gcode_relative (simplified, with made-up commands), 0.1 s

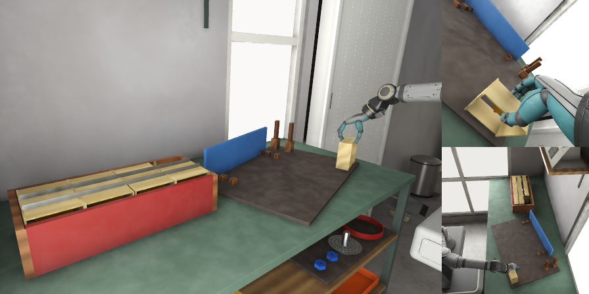R 568 -247 124, 1 0 -100, 96 28 1, 38, tips 13 14 104, 20 65 105, 5 65 105. Base. Camera 10 846 428, 75 -59 -30, -62 -79 2

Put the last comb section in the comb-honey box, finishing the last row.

G91 G1 X1.0 Y1.0 Z17.7 A0.0 B0.0 C0.0 S23.5
